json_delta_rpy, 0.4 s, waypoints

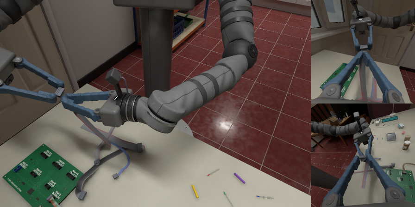R 569 -163 240, -1 92 -39, 99 -6 -16, 23. L 573 -130 214, -10 -99 -13, -98 11 -14, 0. Camera 913 159 593, -69 -13 -71, -17 98 -1

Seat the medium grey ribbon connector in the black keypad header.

{"right": {"position": {"x": 2.2, "y": 6.9, "z": 5.1}, "rotation": {"roll": 0.1, "pitch": 0.0, "yaw": 0.0}, "grip": 0.00}, "left": {"position": {"x": -0.5, "y": -3.2, "z": -2.3}, "grip": 0.10}}
